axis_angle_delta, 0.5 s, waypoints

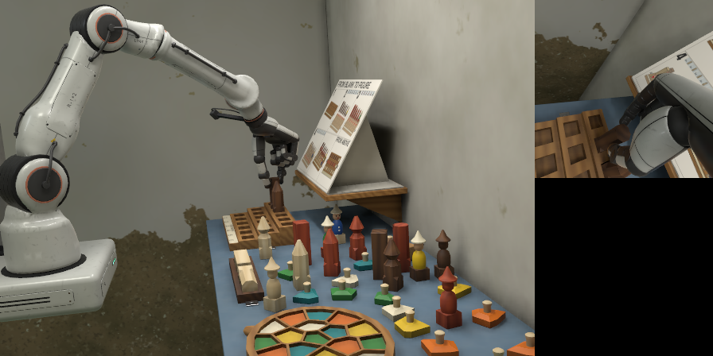R 612 427 130, 2 0 -100, 70 71 1, 20, tips 23 38 176, 22 96 178, 10 63 92, -14 60 82, -31 58 74. Base. Camera 398 -1310 433, 11 98 -17, 99 -12 -8

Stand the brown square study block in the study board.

position: 0.1 -0.4 2.3; rotation: -0.16 -0.35 -0.92 0.5; gripper: 2.6; thumb: -0.1 -0.4 0.0; index: 0.0 0.2 0.0; middle: -0.1 -0.1 1.3; ring: 0.0 -0.2 1.1; little: 0.1 -0.2 0.9
base: 0.0 0.0 0.0
